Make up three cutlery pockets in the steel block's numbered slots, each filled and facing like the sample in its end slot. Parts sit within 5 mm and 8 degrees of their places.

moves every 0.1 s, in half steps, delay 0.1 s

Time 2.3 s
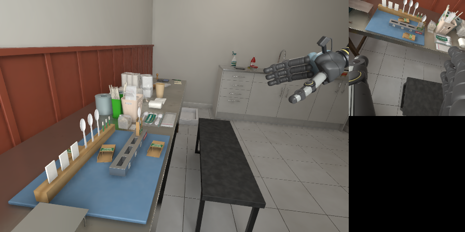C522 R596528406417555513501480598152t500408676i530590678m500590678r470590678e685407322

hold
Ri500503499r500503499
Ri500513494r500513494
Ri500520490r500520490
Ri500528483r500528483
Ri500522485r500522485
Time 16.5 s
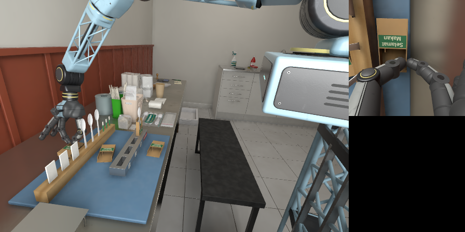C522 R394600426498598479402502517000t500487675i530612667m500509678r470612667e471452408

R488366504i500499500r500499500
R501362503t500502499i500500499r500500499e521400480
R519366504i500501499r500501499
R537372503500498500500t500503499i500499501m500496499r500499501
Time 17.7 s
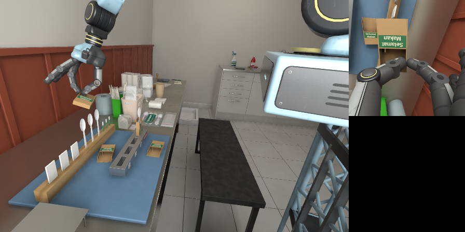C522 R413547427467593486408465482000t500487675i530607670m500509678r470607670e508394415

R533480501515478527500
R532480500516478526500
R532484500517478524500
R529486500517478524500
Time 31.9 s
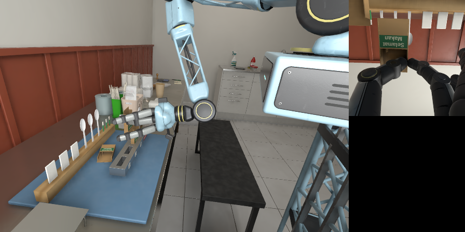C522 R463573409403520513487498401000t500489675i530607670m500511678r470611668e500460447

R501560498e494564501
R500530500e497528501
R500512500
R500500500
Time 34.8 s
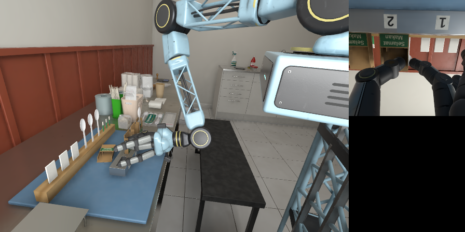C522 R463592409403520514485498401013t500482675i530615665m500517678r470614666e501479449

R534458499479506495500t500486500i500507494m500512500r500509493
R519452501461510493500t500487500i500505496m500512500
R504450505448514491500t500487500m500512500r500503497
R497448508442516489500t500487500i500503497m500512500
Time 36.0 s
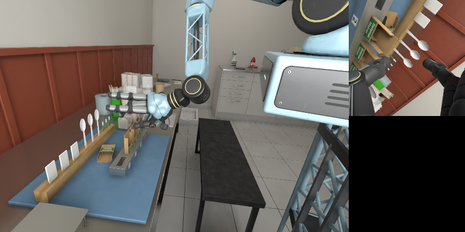C522 R462570414417554514445427460066t500454676i530622659m500544678r470621660e531430459

R469488517449536487500r500503497e539454496
R469492517450538488500e531462494
R467498516453540487500e521472495
R467502516454540486500r500503497e512478493
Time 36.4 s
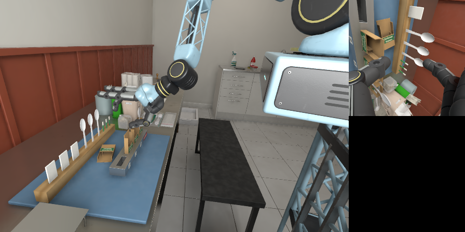C522 R455569417427567513433426505067t500454676i530622659m500544678r470620661e537423459

R468506515456542487500
R469510513456544487500r500503497
R469514513459546486500r500503497
R471516514461548486500r500503497
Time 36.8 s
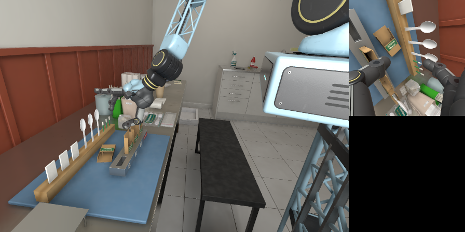C522 R449571420438578511435441548067t500454676i530622659m500544678r470618663e536420457

R474522514464550485500r500503497
R475526512467550485500
R475528512467552485500e454500476
R476530510470552484500e450502473
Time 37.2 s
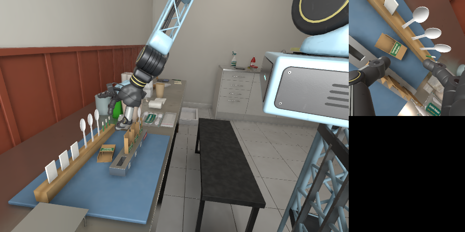C522 R444576422451587510453465581067t500454676i530622659m500544678r470616664e528419453

R479534510472554484500
R480540508474554485500
R481544506477556484500
R484552506480552484500
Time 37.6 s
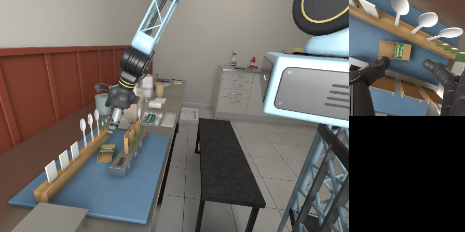C522 R439585424466594507492489599067t500454676i530622659m500544678r470616665e517421446

R484568506486534488500
R488584507495516494500e467578516
R497578505e485582529
R499558504
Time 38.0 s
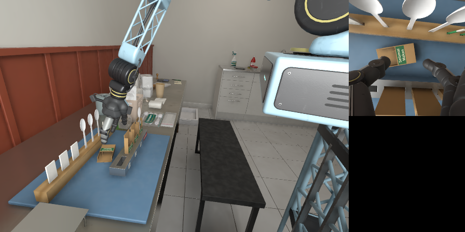C522 R437599425473596506508496600067t500454676i530622659m500544678r470616665e508433446

R500530500
R499512497
hold
hold
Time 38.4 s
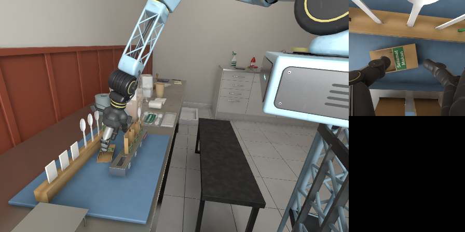C522 R437604425473596506507495600067t500454676i530622659m500544678r470616665e507438447

R501512498
R501524498
R503530499
R500524500
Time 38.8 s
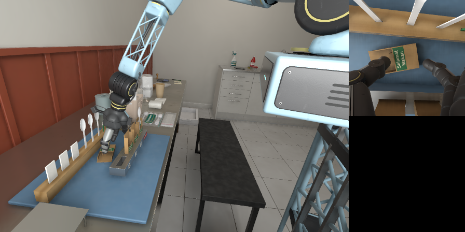C522 R437608425473596506508495600067t500454676i530622659m500544678r470616665e507442449

R501514498
hold
R500506500500500500500
hold
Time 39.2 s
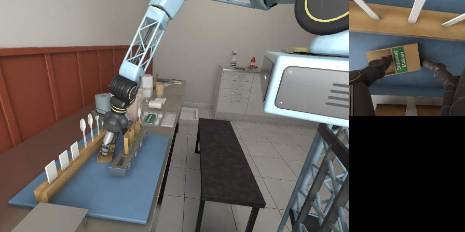C522 R437609425473596506508496600066t500455676i530622659m500544678r470616665e507443449

Rt500498501
R500504500t500501500i500502498m500498500r500509492
Rt500505500m500495500
R500502500
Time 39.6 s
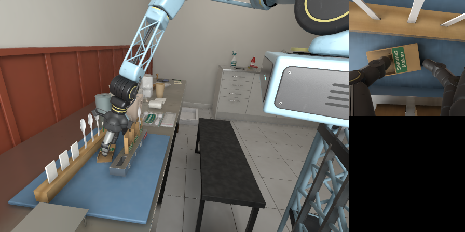C522 R437609425473596505508497600065t500455676i530622660m500543678r470618663e507443449

Ri500503497m500495500
Rt500505500m500495500
R500504500t500505500
R500504500t500502500i500502498m500496499r500503497
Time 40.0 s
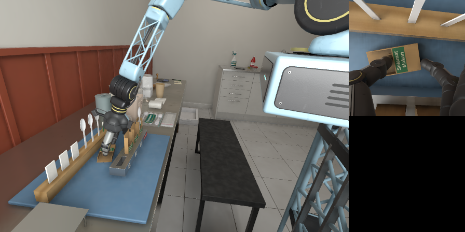C522 R437609425473596505508496600056t500459676i530621660m500538678r470620661e507443449

Ri500499500m500496499r500501499
Rt500503500i500498501m500494499r500499501
Rt500503500i500499501r500499501
R500500500i500501499
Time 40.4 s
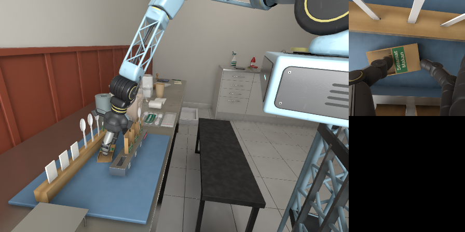C522 R437609425473596505508497600054t500460676i530615665m500537678r470618663e507443449

R500480500
R501454498
R507420493502502501500t500503499i500498501r500499501e517424482
R516400484500504500500i500496503e526408479
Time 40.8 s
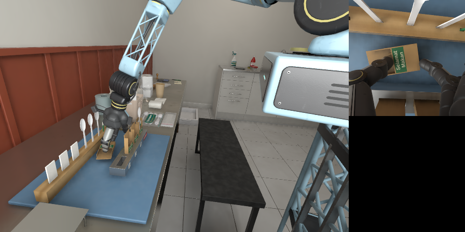C522 R437601425472596506508496600053t500460676i530616664m500536678r470618663e509434447

R529394472500508500500i500495503
R543398459498508499500
R557410445499508497500
R568424433499510497500
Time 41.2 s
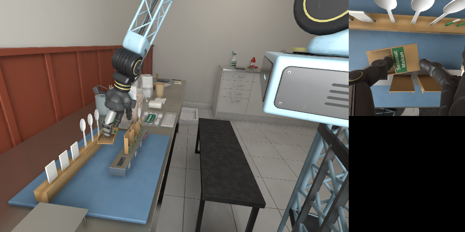C522 R446580417473596508513496599052t500461675i530611667m500536678r470617664e516415442

R578446422500510500500e538456494
R583466418498510499500i500499501m500495499e533482508
R587492416498510499500e518512520
R585516415498510499500e499540526
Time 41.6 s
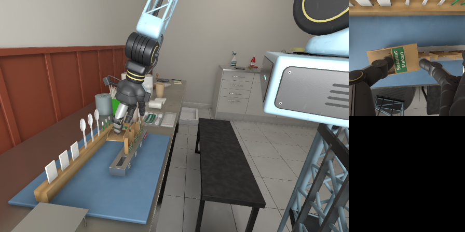C522 R462572401474596510521495598051t500461675i530611667m500535678r470617664e523409443

R579546421498510499500e481580538
R569570431500510500500e460606538
R555592445500510500500e425604504
R541606458500508500500e398586469
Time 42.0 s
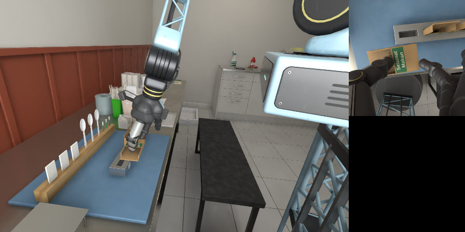C522 R477585387474596512528496596051t500461675i530610668m500535678r470617664e514428449

R526610472501506498500e402588462
R516604484501506498500e436600487
R508582496
R504558501
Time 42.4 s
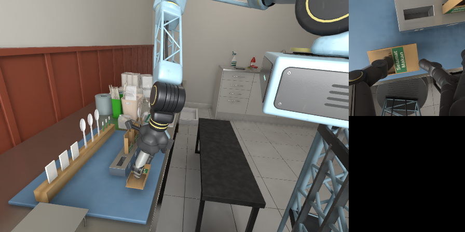C522 R481606383475596513532495595051t500461675i530610668m500535678r470617664e500448445

R501530498500500500500
hold
hold
hold
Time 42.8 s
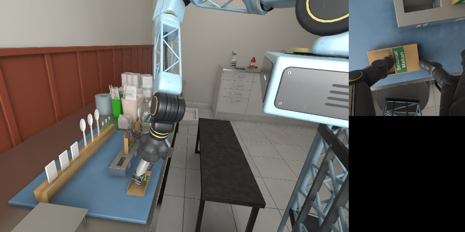C522 R481609383475596513532496595051t500461675i530610668m500536678r470617664e500452446

Rm500497499
Rt500501500m500499500
Rt500499500m500499500
R500500500m500501500
Rt500498500
Rm500501500
Rt500496500m500503500
Rt500495500m500503500
hold
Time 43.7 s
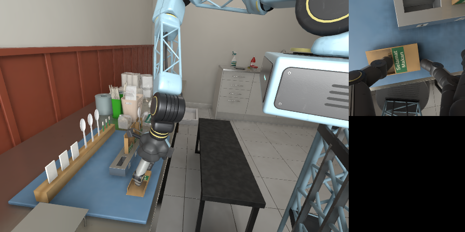C522 R481609383475596513532496595059t500458675i530610668m500540678r470617664e500451445

Rt500496500m500501500
R500498500
R500480500
R500464500t500500501i500503498m500501500r500502499
R500470500t500501501i500509494r500505496
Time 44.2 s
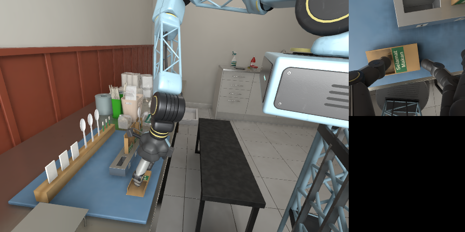C522 R481607383475596513532496595062t500455675i530610668m500540678r470617664e500447445

R500488500i500511492m500502500r500506495
Ri500509493
Ri500505495r500504496
R500498500498500499500t500498500i500505496m500502500
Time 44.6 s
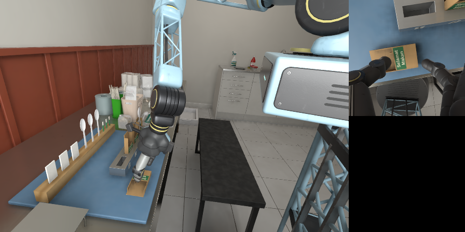C522 R481604383475596513532495595063t500456676i530621661m500542678r470622659e501446444

R499494502496494492500i500505496m500502500r500502498
R495490504494486484500m500502500r500505496
R491492503492480480500i500503497
R487500501490478479500r500503497
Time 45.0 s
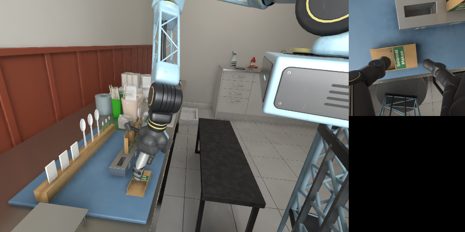C522 R480603384483598508523496597066t500454675i530624657m500543678r470624658e498437439

R489508502491480482500
R492510502493484485500
R497506501494492491500
R500502500498498496500
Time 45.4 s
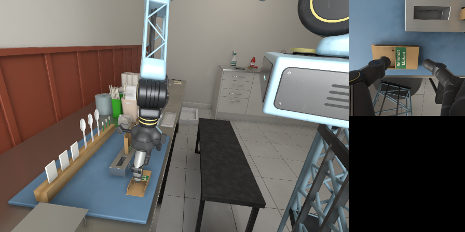C522 R479605384492600502512499599066t500454675i530625657m500544678r470625657e493430429

hold
hold
R502512501
R503524499
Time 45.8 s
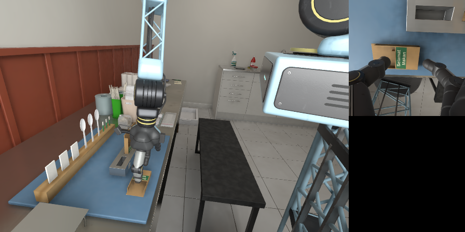C522 R479605384493600501512500599066t500454675i530625657m500544678r470625657e492431429

R503528499
R501524498
R500514500
hold
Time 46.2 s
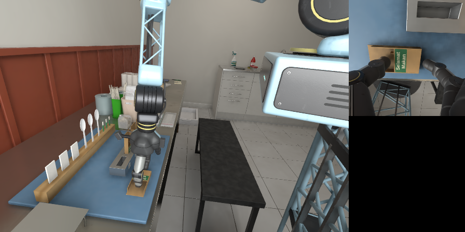C522 R479610383493600501512500599066t500454675i530625657m500544678r470625657e491436431

hold
Rt500499501
Rt500501500m500499500
R500500500t500505500m500495500
Rt500505500
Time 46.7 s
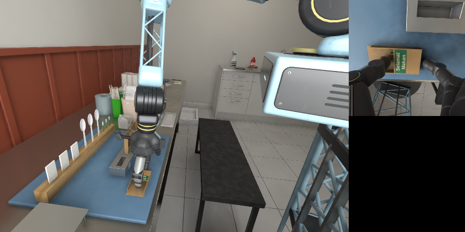C522 R479610384493600500512500599065t500455676i530625657m500543678r470625657e492436431

Rm500495500
R500502500t500505500m500495500
Rt500505500
Rt500502500i500499501r500499501
Rt500502500i500494505m500496500r500494505
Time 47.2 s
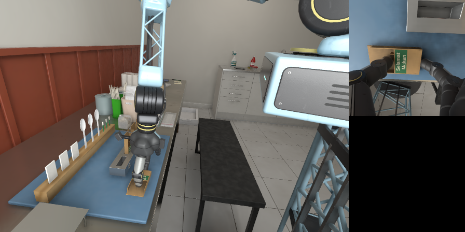C522 R479610383493600501512500599055t500459676i530625657m500538678r470624657e492436431

Rt500503500i500493506m500495499r500493506
Ri500492506r500492506
R500500500i500492506r500492506
R500484500i500493505r500493505e504484498
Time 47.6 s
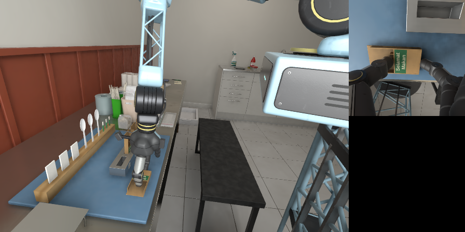C522 R479610384493600501512500599053t500460676i530616664m500536678r470616664e492436431

R500468500t500503500m500496500e507466490
Re504472491
R498496499500498500500
R497520501i500499501m500495499r500499501
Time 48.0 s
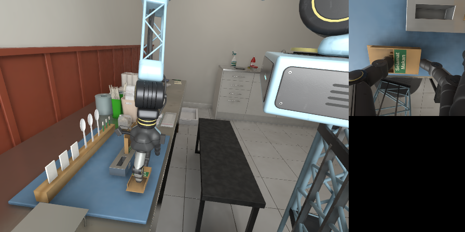C522 R479606383493600501512500599052t500461676i530612667m500536678r470612667e492432430

R499530502500498500500
R500522500
R500508500
hold
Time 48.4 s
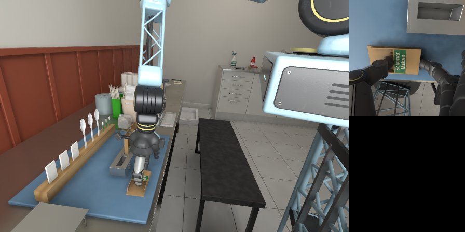C522 R479610384493600501511500599051t500461676i530611668m500535678r470611668e491436431

hold
Rm500496500
Rt500501500m500499500
Rt500499500m500501500
hold
Rt500499500m500501500
Rt500498500m500501500
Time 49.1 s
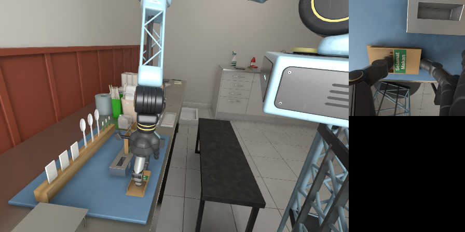C522 R479610384493600500511500599054t500460676i530611668m500537678r470611668e492436431

Rt500496500m500503500
Rt500494500m500504500
Rt500494500
Rt500494500
R500498500
R500480500
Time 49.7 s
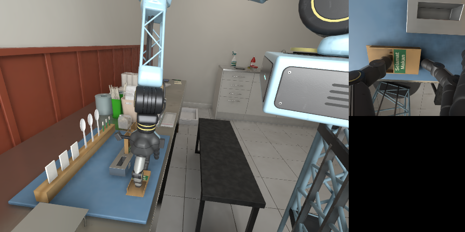C522 R479610384493600501511500599063t500455675i530611668m500541678r470611668e492436431

R500464500t500500501i500503498r500503498
R501470498t500502500i500508494m500501500r500508494
R501488498t500503500i500510492r500510492
Ri500509492r500509492
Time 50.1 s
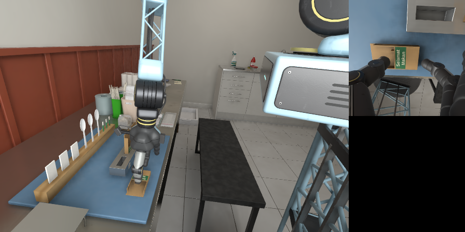C522 R479605383493600501511500599064t500454676i530616664m500541678r470615665e492430429

Ri500507495r500507494
Rt500499500m500502500
Ri500503498m500503500
R498500499500498500500
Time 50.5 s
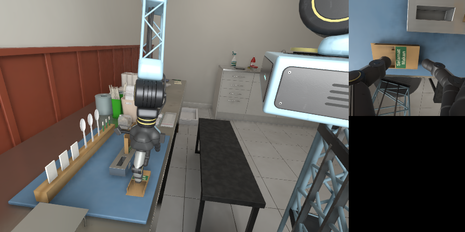C522 R479605383493600501511500599064t500455676i530624657m500542678r470624657e492430429

hold
Rt500499500
hold
hold
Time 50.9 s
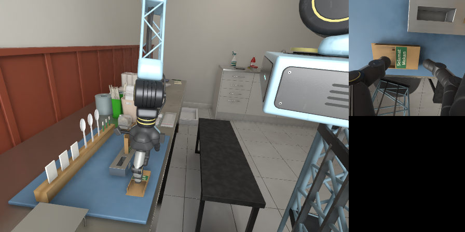C522 R479605383493600501510500599067t500454676i530625657m500544678r470624657e492430428

R500512500
R500524500
R500528500
R500522500
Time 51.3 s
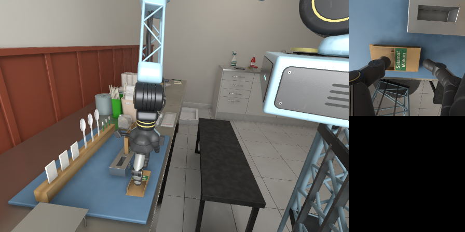C522 R478609383493600501510500599067t500454676i530625657m500544678r470624657e491434430

R500512500
hold
hold
hold
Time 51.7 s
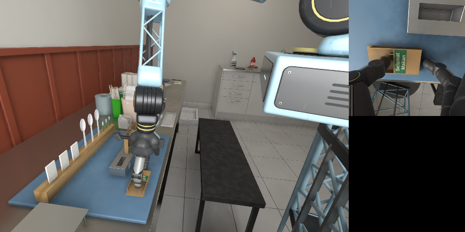C522 R478610383493600500510500599067t500454676i530625657m500544678r470624657e491436430

Rt500503500m500497500
R500500500t500505500m500495500
hold
R500502500t500505500m500495500
Rt500505500m500495500
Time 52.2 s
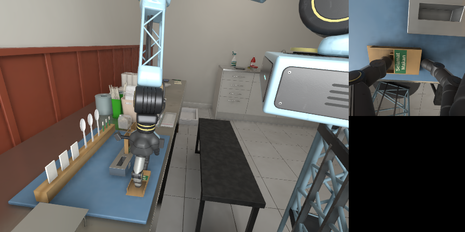C522 R478610383493600500510500599059t500457676i530625657m500539678r470624657e491436430

Rt500501500m500499500
Rt500503500i500497502m500496499r500497503
Ri500495504r500494505
Rt500503500i500495504m500495499r500493506
R500500500i500492506r500492506
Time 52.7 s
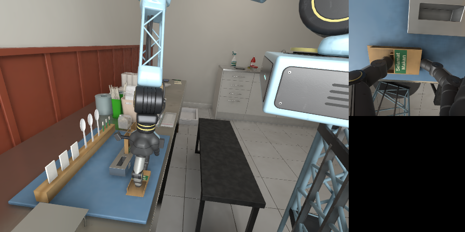C522 R478610383493600500510501599055t500459676i530621660m500537678r470620660e491436430

R500484500t500503500i500492506r500493505e503484495
R500468500t500503500i500492505r500494504e507466490
R502474501i500495503m500496500r500496503e506472492
R502496501501502498500e499496497
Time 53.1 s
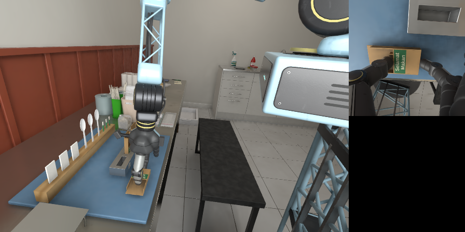C522 R478606384493600501510500599052t500461676i530612666m500536678r470613666e492431429

R501520503e495524507
R499530502t500503499m500495499e493534510
R503522499e496526509
R500508500e499510504
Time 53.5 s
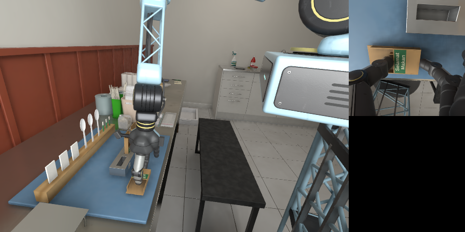C522 R479610384494600501511500599051t500461676i530611667m500535678r470611668e491436431

Re501504503
hold
Rt500502500m500496499
Rt500501500m500499500
Rt500499500m500501500
hold
Rt500499500m500501500
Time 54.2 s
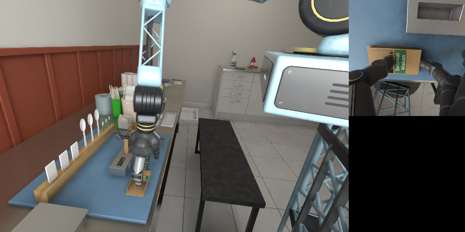C522 R479610384494600501511500599054t500460675i530611667m500537678r470611668e491436431

Rt500498500m500501500
Rt500496500m500503500
Rt500495500m500504500
Rt500495500m500503500
Rt500495500
R500496500
